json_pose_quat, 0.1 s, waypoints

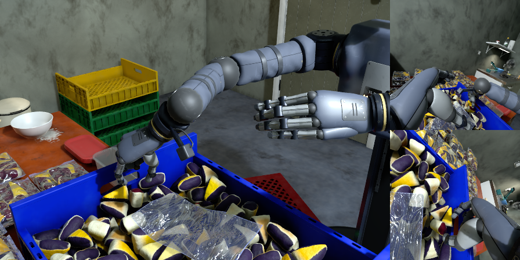R 720 -265 859, -14 -32 -94, 89 -45 2, 20, tips 21 19 125, 21 74 126, 5 35 74, -9 33 67, -19 35 61. L 588 30 1073, 7 -88 -47, -92 12 -37, 96, tips 15 12 123, 21 -106 124, 4 -106 125, -13 -107 122, -28 -104 102. Camera 1107 398 1352, -58 -68 -44, -75 66 -1
{"right": {"position": [0.720, -0.265, 0.859], "rotation": [0.100, 0.839, 0.515, -0.143], "gripper": 0.020, "thumb": [0.021, 0.019, 0.125], "index": [0.021, 0.074, 0.126], "middle": [0.005, 0.035, 0.074], "ring": [-0.009, 0.033, 0.067], "little": [-0.019, 0.035, 0.061]}, "left": {"position": [0.588, 0.030, 1.073], "rotation": [0.262, 0.490, -0.703, 0.444], "gripper": 0.096, "thumb": [0.015, 0.012, 0.123], "index": [0.021, -0.106, 0.124], "middle": [0.004, -0.106, 0.125], "ring": [-0.013, -0.107, 0.122], "little": [-0.028, -0.104, 0.102]}}

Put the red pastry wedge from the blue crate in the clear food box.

{"right": {"position": [0.718, -0.270, 0.823], "rotation": [0.107, 0.841, 0.512, -0.140], "middle": [0.005, 0.035, 0.075], "little": [-0.019, 0.035, 0.060]}, "left": {"position": [0.587, 0.030, 1.073]}}
